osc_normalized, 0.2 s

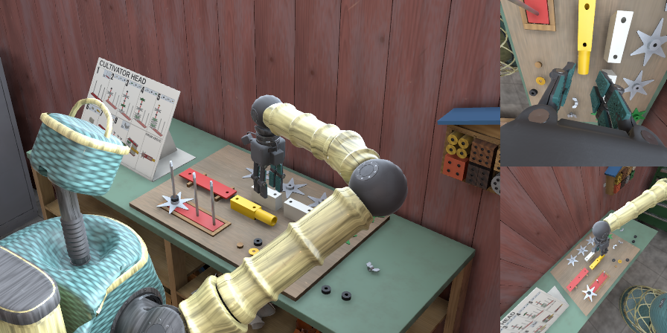R 659 -45 143, -1 1 -100, 95 -31 -1, 39. Camera -588 -949 1194, 67 52 -54, 60 -80 -3

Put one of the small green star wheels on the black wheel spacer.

[0.095, -0.303, -0.098, 0.002, -0.010, -0.075, 0.30]
